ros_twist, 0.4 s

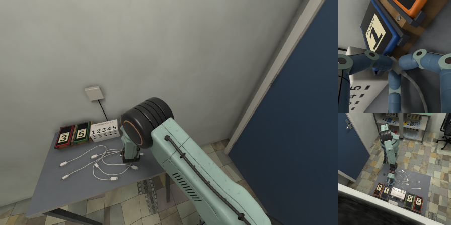R 617 257 37, 90 2 -43, -43 -1 -90, 11, tips 0 -12 132, 13 7 133, -12 7 133. Base. Camera 50 184 713, 68 -23 -70, -32 -95 0

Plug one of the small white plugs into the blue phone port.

twist: {linear: {x: 0.000, y: -0.001, z: 0.002}, angular: {x: 0.00, y: 0.21, z: -0.02}}
gripper: {position: 0.000}
thumb: {thumb_x: 0.000, thumb_y: 0.009, thumb_z: -0.005}
index: {index_x: -0.012, index_y: -0.006, index_z: -0.010}
middle: {middle_x: 0.014, middle_y: -0.008, middle_z: -0.011}
cmd_vel: {linear: {x: 0.000, y: 0.000}, angular: {z: 0.000}}
